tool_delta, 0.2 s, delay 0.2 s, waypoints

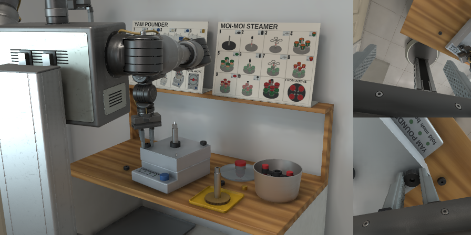R -131 562 1617, 0 100 0, -94 0 -33, 23. L -413 113 1836, 0 100 0, 92 0 -39, 110. Camera 703, -1 27 96, 100 3 0

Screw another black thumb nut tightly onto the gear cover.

R501502500500500505477 L499500500
